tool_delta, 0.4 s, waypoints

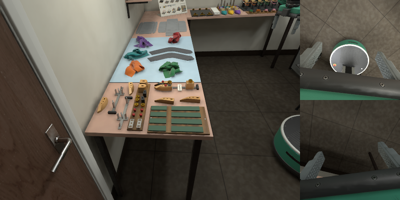R 757 378 1062, 0 100 0, 39 0 -92, 110. L 762 396 544, 0 100 0, -39 0 92, 110. Base. Camera 1492, -4 63 78, 100 7 0

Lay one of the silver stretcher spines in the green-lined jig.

R500500500 L500500500 B563477499
